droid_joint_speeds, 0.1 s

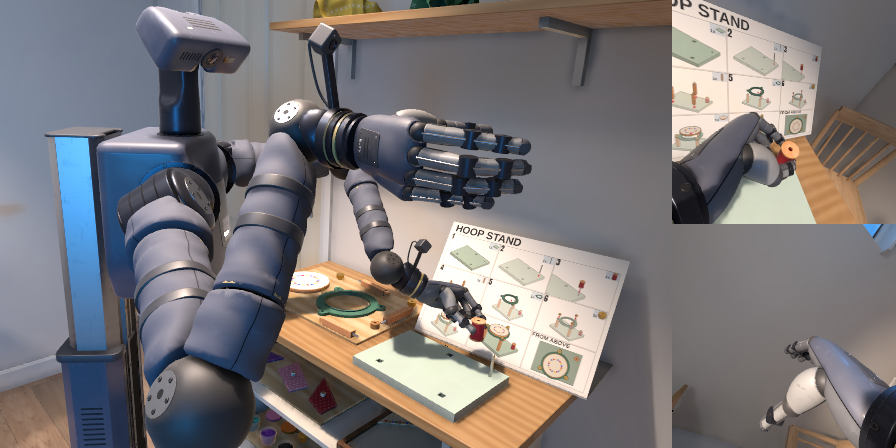R joints 34 66 14 142 14 -108 135, 428 -470 555, 99 -14 0, -14 -99 -7, 96, tips 15 -12 123, 21 106 124, 4 106 125, -13 107 122, -28 104 102. L joints 93 19 -130 97 6 -54 -172, 638 3 125, 45 -69 -57, -83 -55 0, 10, tips 15 -31 124, 16 -66 125, 6 -45 62, -10 -43 56, -22 -42 51. Torso joints 716. Base. Camera 227 -932 600, 11 96 -26, 99 -10 4

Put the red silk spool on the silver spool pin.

[0.10, 0.03, -0.06, -0.03, 0.04, -0.02, 0.00, 0.00, 0.000, 0.000, 0.000, 0.000, 0.000, 0.000, 0.000, 0.000, 0.000, 0.000, 0.000, 0.000, 0.000, 0.000, 0.000, -0.05, -0.33, -0.04, -0.48, 0.16, 0.20, 0.03, 1.00, 0.000, 0.000, 0.000, 0.000, 0.000, 0.000, 0.000, 0.000, 0.000, 0.000, 0.000, 0.000, 0.000, 0.000, 0.000, -0.016, 0.000, 0.000, 0.00]
